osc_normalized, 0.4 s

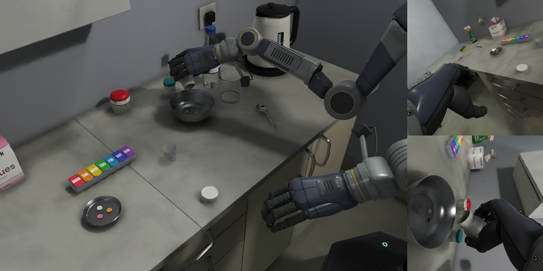R 586 -556 877, 38 -64 -67, 92 33 20, 41, tips 16 19 124, 22 74 125, 4 75 125, -12 76 122, -28 88 110. L 508 31 897, 31 -21 -93, -94 10 -33, 65, tips 15 -7 125, 21 -86 126, 3 -87 126, -12 -87 122, -28 -89 109. Camera 765 431 1475, -18 -74 -64, -97 25 -2

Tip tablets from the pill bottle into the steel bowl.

[-0.032, -0.003, 0.006, 0.042, -0.399, 0.101, 0.46, 0.000, 0.000, 0.000, 0.000, 0.000, 0.000, 0.000, 0.000, 0.000, 0.000, 0.000, 0.000, 0.000, 0.000, 0.000, 0.000, 0.000, 0.000, 0.000, 0.000, 0.000, -0.35, 0.000, 0.000, 0.000, 0.000, 0.000, 0.000, 0.000, 0.000, 0.000, 0.000, 0.000, 0.000, 0.000, 0.000, 0.000]
